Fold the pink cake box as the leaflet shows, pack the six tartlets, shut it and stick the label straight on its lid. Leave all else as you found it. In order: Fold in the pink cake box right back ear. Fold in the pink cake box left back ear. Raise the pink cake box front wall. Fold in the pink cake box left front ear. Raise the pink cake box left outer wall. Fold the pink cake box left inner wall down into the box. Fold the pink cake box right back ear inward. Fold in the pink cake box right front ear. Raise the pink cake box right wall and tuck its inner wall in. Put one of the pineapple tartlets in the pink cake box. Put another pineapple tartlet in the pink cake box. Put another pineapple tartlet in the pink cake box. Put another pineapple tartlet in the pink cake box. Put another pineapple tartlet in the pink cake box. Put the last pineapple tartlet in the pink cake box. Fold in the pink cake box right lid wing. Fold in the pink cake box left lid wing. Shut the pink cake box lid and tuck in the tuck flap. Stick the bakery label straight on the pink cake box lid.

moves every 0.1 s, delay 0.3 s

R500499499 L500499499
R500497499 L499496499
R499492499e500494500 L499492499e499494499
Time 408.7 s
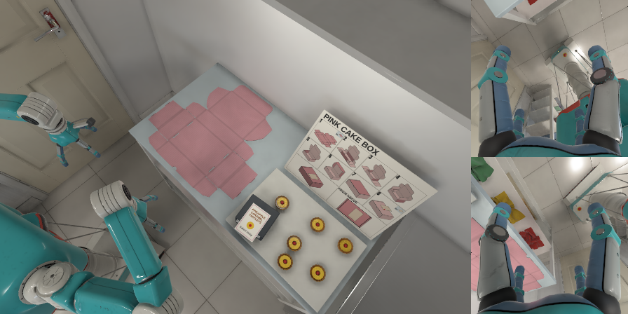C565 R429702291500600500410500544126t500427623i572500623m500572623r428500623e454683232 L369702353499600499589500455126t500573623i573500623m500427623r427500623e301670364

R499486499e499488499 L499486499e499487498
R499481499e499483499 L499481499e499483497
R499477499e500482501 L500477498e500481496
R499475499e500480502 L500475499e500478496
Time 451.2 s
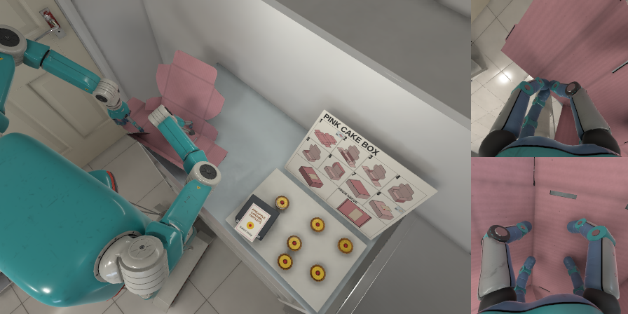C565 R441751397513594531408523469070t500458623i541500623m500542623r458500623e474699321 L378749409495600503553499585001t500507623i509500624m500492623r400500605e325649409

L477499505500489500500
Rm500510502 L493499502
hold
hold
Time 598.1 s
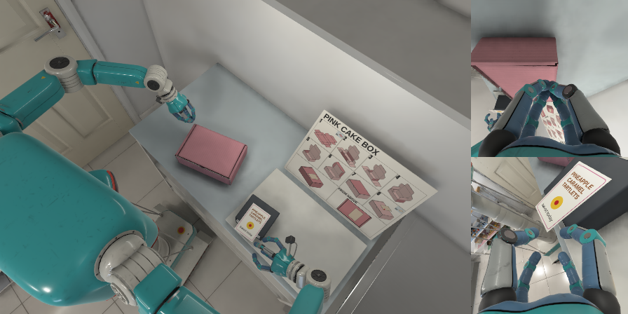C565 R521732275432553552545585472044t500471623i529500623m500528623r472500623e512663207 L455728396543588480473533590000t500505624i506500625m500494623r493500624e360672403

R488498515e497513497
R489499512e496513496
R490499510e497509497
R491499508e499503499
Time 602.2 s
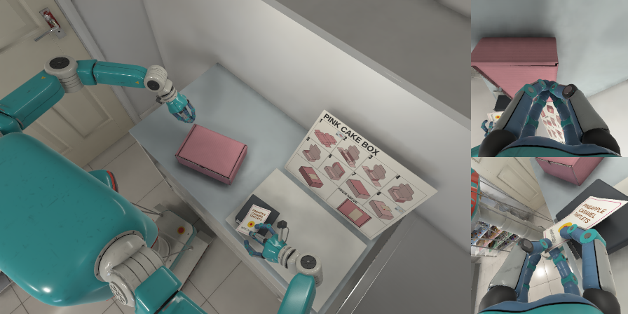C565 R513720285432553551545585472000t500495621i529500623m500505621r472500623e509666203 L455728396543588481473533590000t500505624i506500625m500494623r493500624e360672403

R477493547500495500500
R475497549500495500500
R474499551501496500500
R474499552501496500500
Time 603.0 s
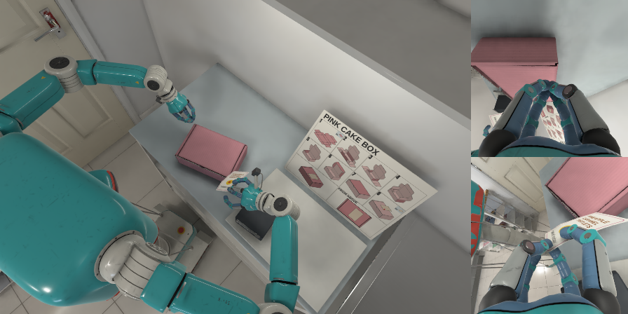C565 R493716324425552541548585479000t500496622i529500623m500506622r472500623e521681231 L455728396543588481473533590000t500505624i506500625m500494623r493500624e360672403

R473504550501495500500
R475504547500495499500
R484502528
hold
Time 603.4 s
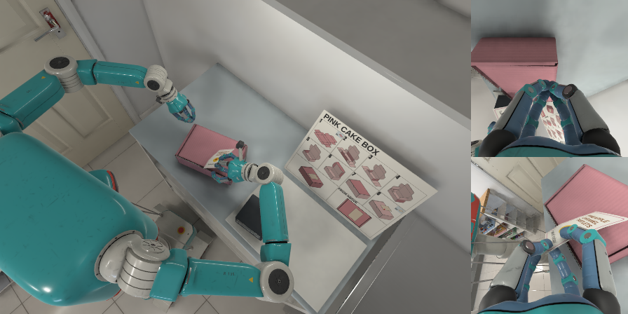C565 R481717346422552535550585484000t500496622i529500623m500506622r472500623e522691255 L455728396543588481473533590000t500505624i506500625m500494623r493500624e360672403

R500498498
hold
R500500500 L501499499
R500506499 L509499494
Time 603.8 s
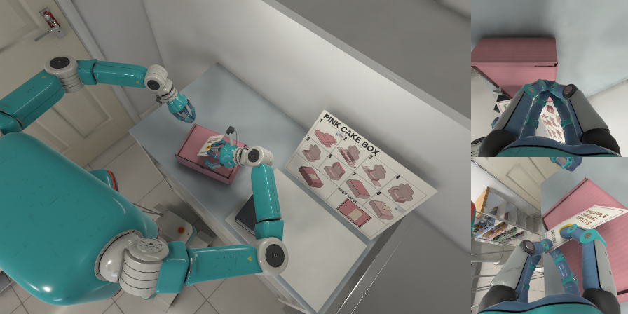C565 R477718354422553533551585484000t500496622i529500623m500506622r472500623e521693263 L455728396543588481473533590000t500505624i506500625m500494623r493500624e360672403

R499512497500501500500 L518497487
R499514497 L521497484
R499514498 L521497484
R499514499 L521497485500500500500
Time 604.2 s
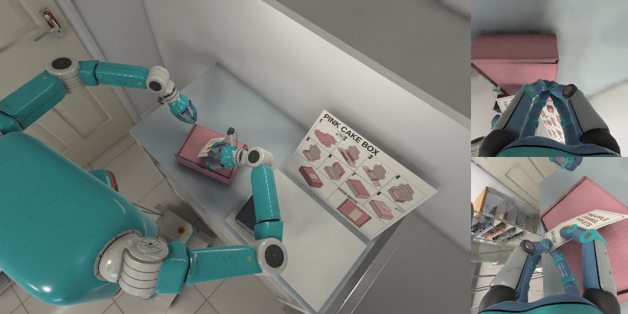C565 R477722354422553533551585484000t500496622i529500623m500506622r472500623e520694263 L459728393543588480473533590000t500505624i506500625m500494623r493500624e364672401

R500514499 L522497484
R500514499 L522498484
R499513499 L521497485
R499508499 L521498485
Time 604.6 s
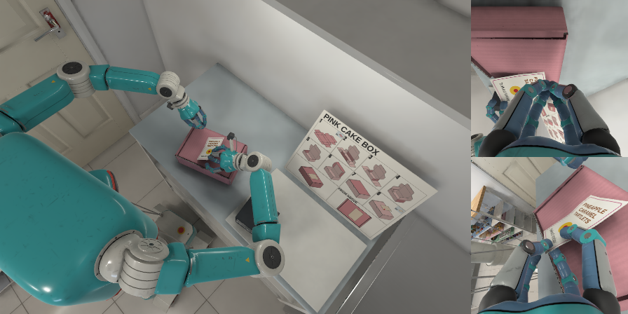C565 R477729353422553534551585484000t500496622i529500623m500506622r472500623e519698262 L469728386542588480473533590000t500505624i506500625m500494623r493500624e374672396

L519500486
L515505489
L509510493
L504508496
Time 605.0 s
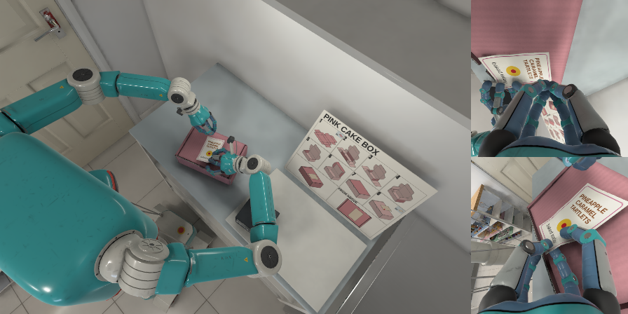C565 R477733353422553534550585484000t500496622i529500623m500506622r472500623e517700262 L478728380542588480473533590000t500505624i506500625m500494623r493500624e384672389

hold
hold
hold
hold
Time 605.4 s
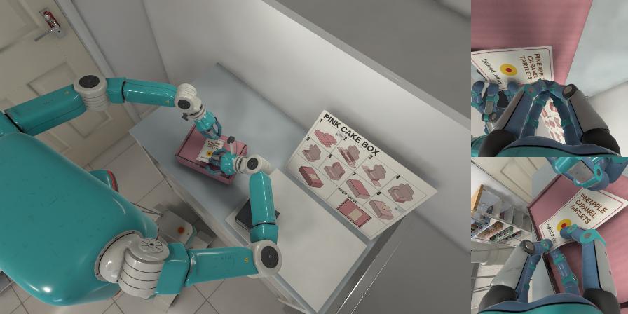C565 R477733353422553534551585484000t500496622i529500623m500506622r472500623e517700262 L481731378543588480473533590000t500505624i506500625m500494623r493500624e387674386

R499489499 L499491499
R499480500500501500500 L499485499
R499477500 L499482499500501500500
R499478500500502500500 L499483498
R499481500501504500500 L500486499
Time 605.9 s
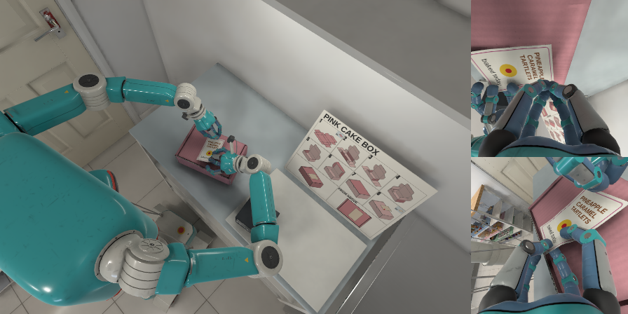C565 R477729353422553534551585483000t500496622i529500623m500506622r472500623e518698262 L481728378543588480473533590000t500505624i506500625m500494623r493500624e386672386

R498485500501504501500 L499490499
R498491500500503501500 L499494499
R498496500500502500500
R499504499 L500502500
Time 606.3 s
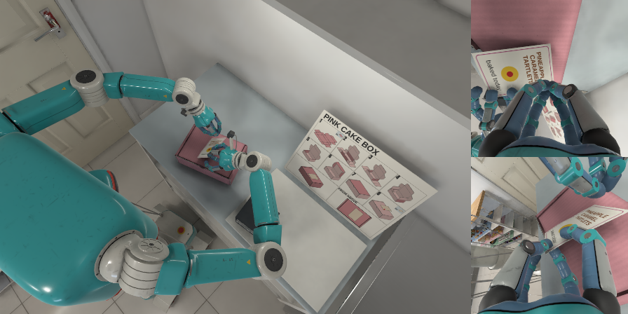C565 R477721354424552538549585482000t500496622i529500623m500506622r472500623e520695260 L481723378542588480474533591000t500505624i506500625m500494623r493500624e386669387

R499511499 L500506499
R499514499 L499510499
R500515499 L499511499
R500514499 L500511499
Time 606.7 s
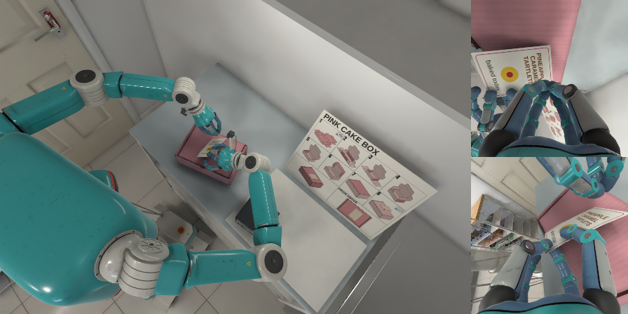C565 R476723354424552539549585481000t500496622i529500623m500506622r472500623e520696260 L481724378542588480474533591000t500505624i506500625m500494623r493500624e386670387

R499512499 L500509499
R499509499 L499507500
R499507499 L499505500
hold
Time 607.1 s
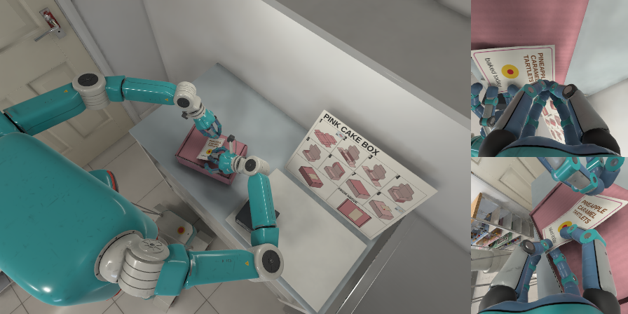C565 R476730354424552539549585481000t500496622i529500623m500506622r472500623e518699260 L481730378542588480474533591000t500505624i506500625m500494623r493500624e387673386

R500500499 L500499499
hold
hold
hold
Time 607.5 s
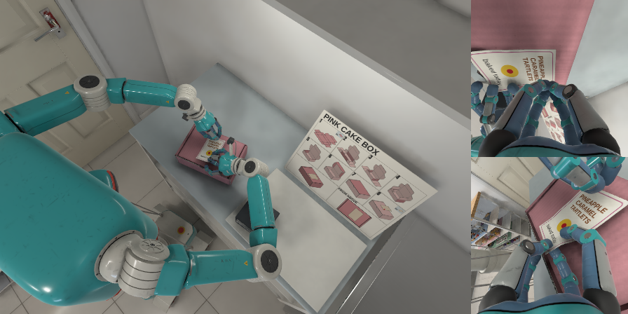C565 R476733354424552539549585481000t500496622i529500623m500506622r472500623e517700260 L481732378542588480474533591000t500505624i506500625m500494623r493500624e387674386

hold
hold
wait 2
L499503499
L498509499
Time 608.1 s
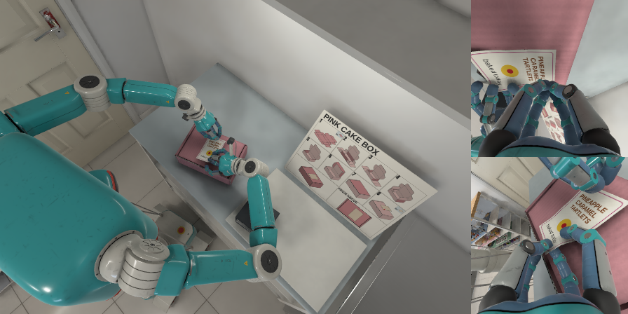C565 R476733354424552539549585481000t500496622i529500623m500506622r472500623e517700260 L481732378542588480474533591000t500505624i506500625m500494623r493500624e387674385

L499512499
L499512499
L499512498
L499510499
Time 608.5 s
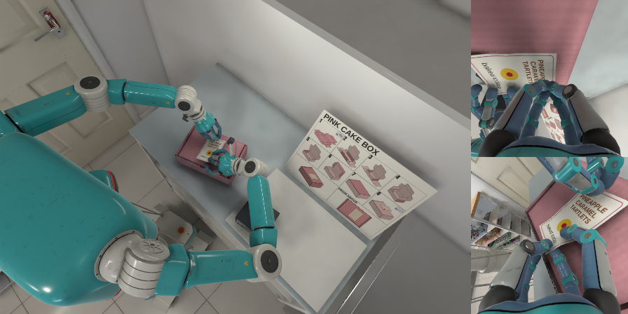C565 R476733354424552539549585481000t500496622i529500623m500506622r472500623e517700260 L480735378542588480474533591000t500505624i506500625m500494623r493500624e387676385

L499509500
Li477500484
R500499500499500500500
hold
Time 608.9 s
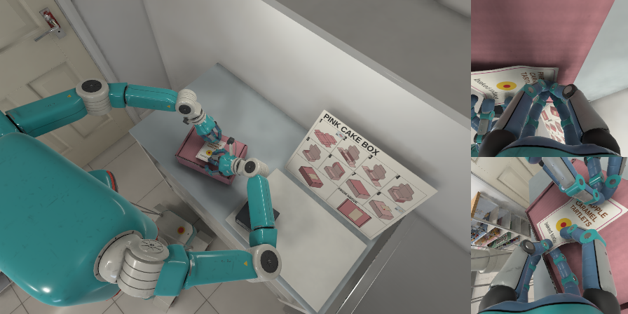C565 R476733354425553539549585481000t500496622i529500623m500506622r472500623e517700260 L480738378543588480474534591000t500504624i506500624m500494623r493500624e387677384

hold
Rt500495500m500504500
hold
Rt500495500
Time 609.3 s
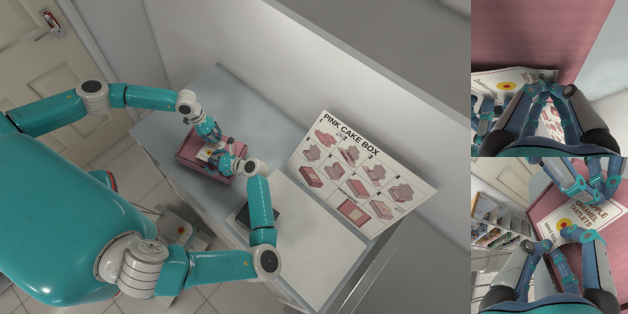C565 R476733354425553539549585480000t500496622i529500623m500506622r472500623e517700260 L481738378543588480474534591000t500504624i506500624m500494623r493500624e387678384

Rt500495499m500504500
Rt500495499m500504500
Rt500494499m500504500
Rt500492501m500504500
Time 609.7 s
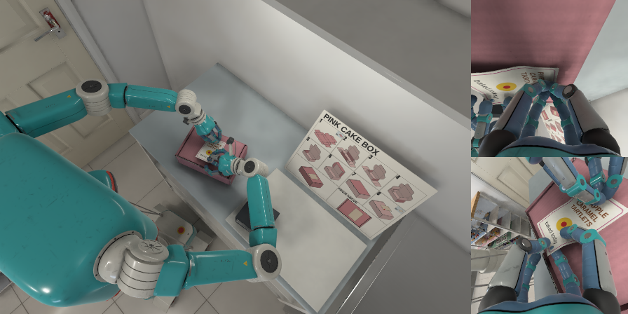C565 R476733354425553539549585480005t500491622i529500623m500510622r472500623e517700260 L481738378543588480474534591000t500504624i506500624m500494623r493500624e387678384

Rt500491501m500504500
Rt500490502
Rt500491501m500501500
Rm500499500
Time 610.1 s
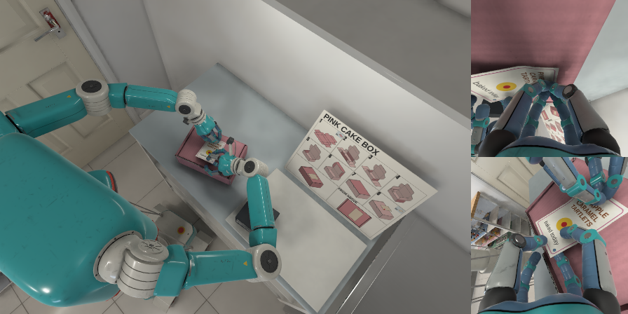C565 R476733354425553539549585480017t500484622i529500623m500514622r472500623e517700260 L481738378543588480474534591000t500504624i506500624m500494623r493500624e387678384

Rm500497500
Rm500496500
Rm500496500
Rm500496500
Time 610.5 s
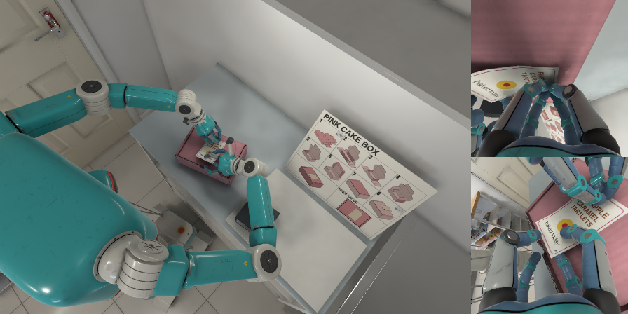C565 R476733354425553539549585480027t500474623i529500623m500514622r472500623e517700260 L481738378543588480474534591000t500504624i506500624m500494623r493500624e387678384

R501499501m500498500
Rm500501500
Rm500503500
Rm500504500
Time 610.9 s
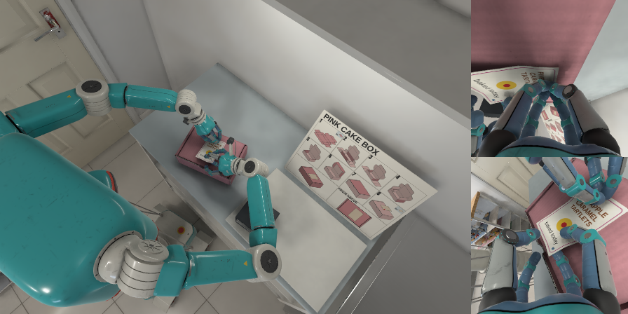C565 R476733354425553539549585480023t500473623i529500623m500510622r472500623e517700260 L481738378543588480474534591000t500504624i506500624m500494623r493500624e387678384

Rm500504500
R501498499m500504500
R500497496
R500497493
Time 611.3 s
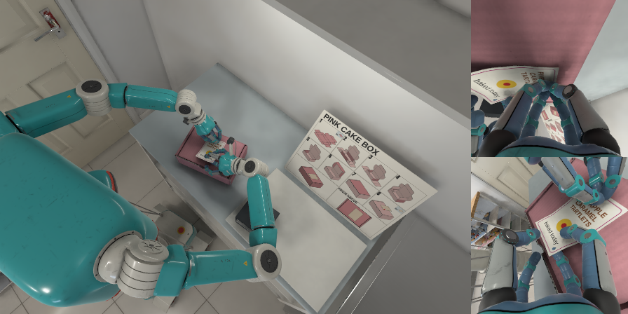C565 R476733354425553539549585480026t500473623i529500623m500513622r472500623e517700260 L481738378543588480474534591000t500504624i506500624m500494623r493500624e387678384

R501497491m500498499
R501497489m500493497
R501497489
R500496490m500493498
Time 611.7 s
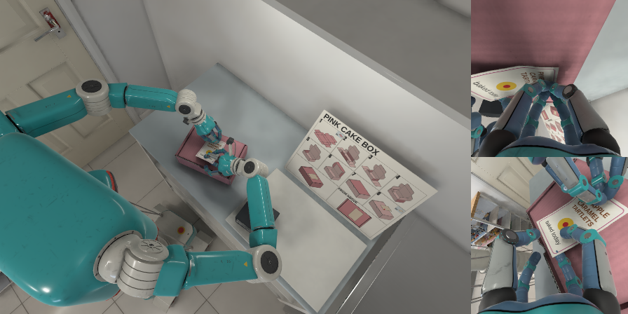C565 R476732352425553539549585481031t500473623i529500623m500518623r472500623e518700258 L481738378543588479474534591000t500504624i506500624m500494623r493500624e387678384

R500496492t500499500m500497500
R500497495t500498500m500501501
R499498498t500498500m500503502
R500499500t500498500
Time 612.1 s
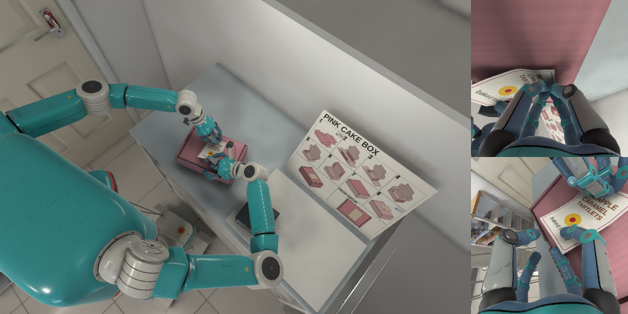C565 R476731348425553539549585480024t500473623i529500623m500511621r472500623e518698254 L481738377543588479474534591000t500504624i506500624m500494623r493500624e387678384

hold
hold
R509484495t500494500i506500500m500522501r494500500
R518469490t500488500i513500500m500529501r487500500 L499508503501502501500
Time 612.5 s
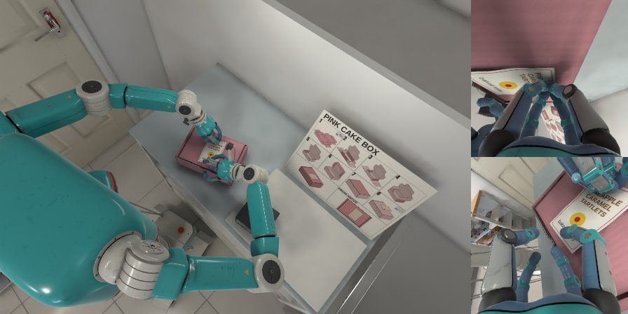C565 R476731347425553539549585480028t500471623i529500623m500513623r472500623e518698254 L481738377543588479474534591000t500504624i506500624m500494623r493500624e387678384

R527468489i512500500m500526500
R534475489 L499508502500502502500
R538479489t500497500 L499508502500503502500
R540480489
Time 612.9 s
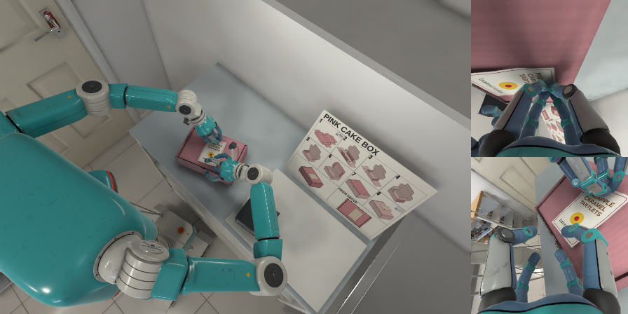C565 R481722344425553539549585480055t500463623i536500623m500532624r464500624e521692250 L481738377543588479476534591000t500504624i506500624m500494623r493500624e387678383

R540480489 L498508502501501501500
R536481490
R522487494
R507496498
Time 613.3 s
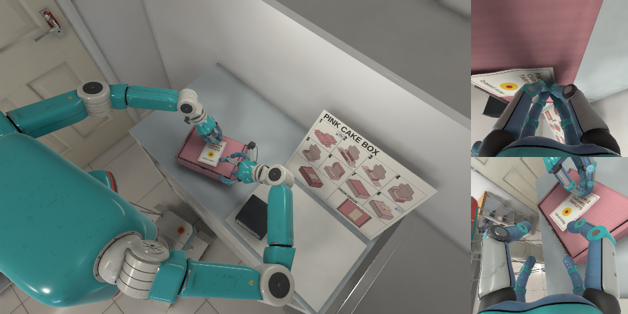C565 R497713339425553539549585480070t500458623i541500623m500542623r459500623e523686247 L481738377542588477479534592000t500504624i506500624m500494623r493500624e388678383

hold
hold
hold
hold
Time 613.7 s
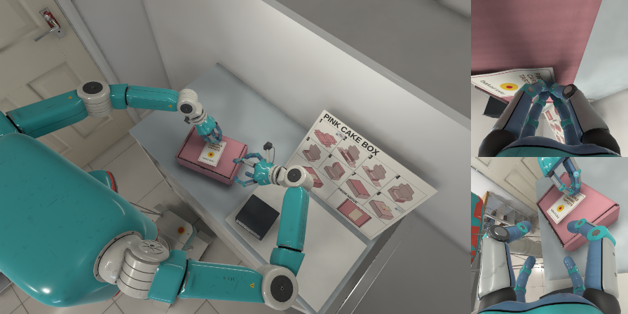C565 R505709337425553539549585481070t500458623i541500623m500542623r459500623e524684246 L481738377542588477479533592000t500504624i506500624m500494623r493500624e388678383

hold
R500500501
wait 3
L498502502
L498497502
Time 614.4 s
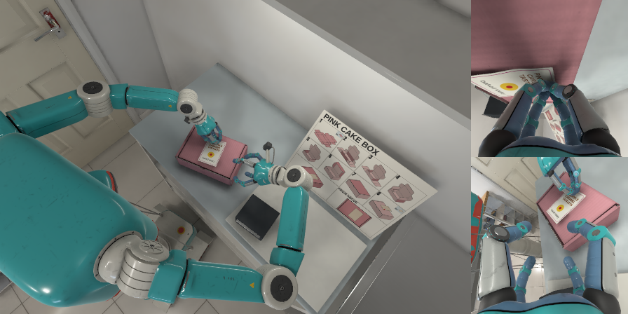C565 R505710337425553539549585480070t500458623i541500623m500542623r459500623e524684246 L481738377542588477479533592000t500504624i506500624m500494623r493500624e388678383

L499492501
L501488498
L512490492500498500500i476500484
L522496488500497500500
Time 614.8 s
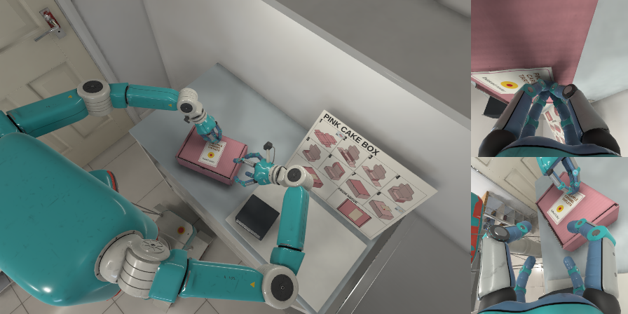C565 R505710337425553539549585480070t500458623i541500623m500542623r459500623e524684246 L481737378541589478479533592000t500504624i506500624m500494623r493500624e388677384

L517503490500498500500
L505507497
L499509501
L499509500
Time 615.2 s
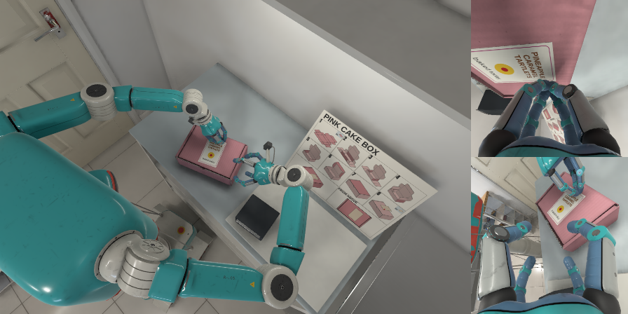C565 R506710337425553539549585480070t500458623i541500623m500542623r459500623e524684246 L487736374541589479476533591000t500504624i507500625m500494623r493500624e394675376

L500507499
L500506499
R501499501 L500501499
L500496499
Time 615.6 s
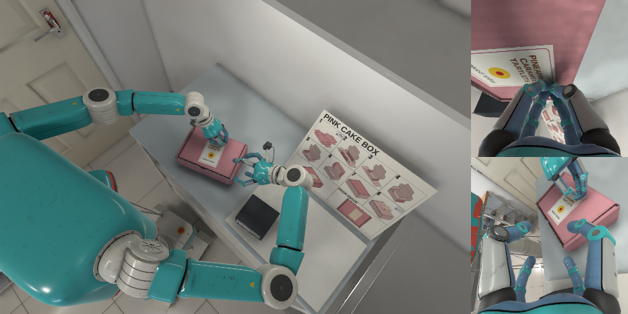C565 R505709337425553539549585480070t500458623i541500623m500542623r459500623e524684246 L487738375542588479476533591000t500504624i506500624m500494623r493500624e395677374

L500491499
L498488499
L489490503
L479495508
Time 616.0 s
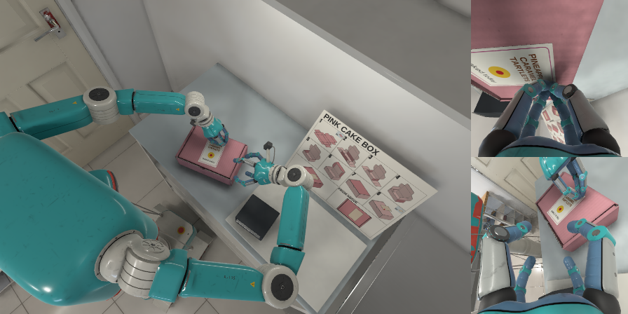C565 R505710337425553539549585480070t500458623i541500623m500542623r459500623e524684247 L487737375541589479476533591000t500504624i506500625m500494623r493500624e395676375

L475499510
L476501508
L485504503
L495507500
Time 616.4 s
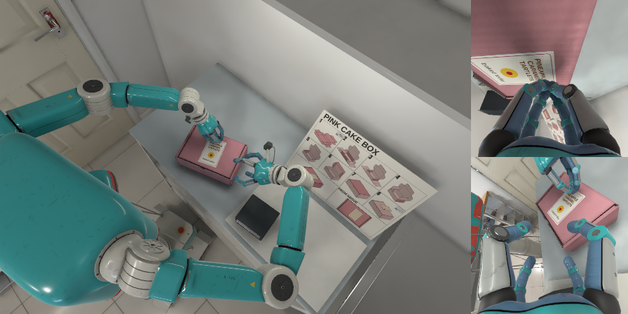C565 R505710337425553539549585480070t500458623i541500623m500542623r459500623e524684247 L480735378542589479476533591000t500504624i506500625m500494623r493500624e386675385

L500509499
L500509499
L499507500
hold
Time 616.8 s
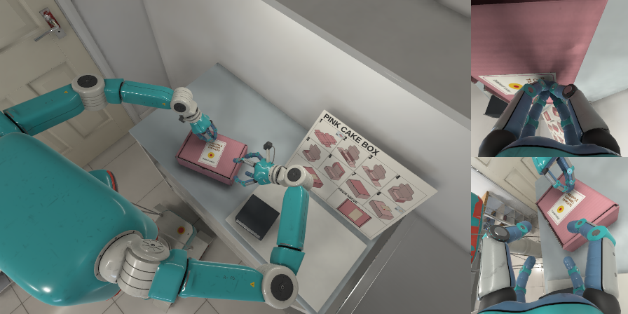C565 R505710337425553539549585480070t500458623i541500623m500542623r459500623e524684247 L476738379542588479476533591000t500504624i506500624m500494623r493500624e383677388

hold
L500500500t500485490i477500485r521500486
L499493500t500494494i488500491m500510492r511500491
L499485499t500514500i509500498m500490499r491500498
L496478499t500525500i520500498m500477500r477500500
